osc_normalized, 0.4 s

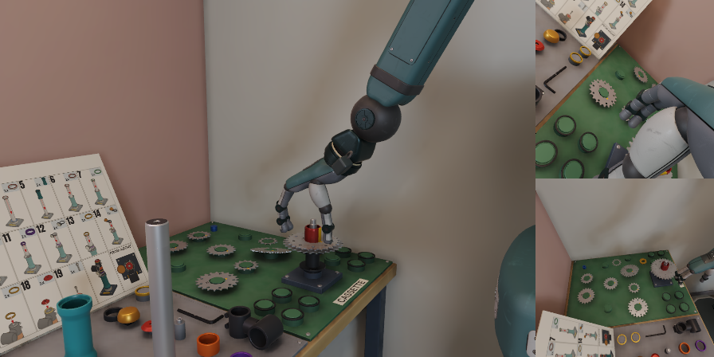R 481 -9 155, 4 -2 -100, 100 -3 4, 73, tips 15 -1 125, 21 86 125, 4 86 125. Base. Camera 91 632 405, 58 -79 -20, -81 -59 -1

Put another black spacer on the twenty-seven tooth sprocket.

[-0.036, 0.197, -0.435, 0.017, 0.016, 0.096, -0.04, 0.000, 0.059, 0.000, 0.000, -0.030, 0.000, 0.000, -0.022, 0.001, 0.000, 0.000, 0.000]
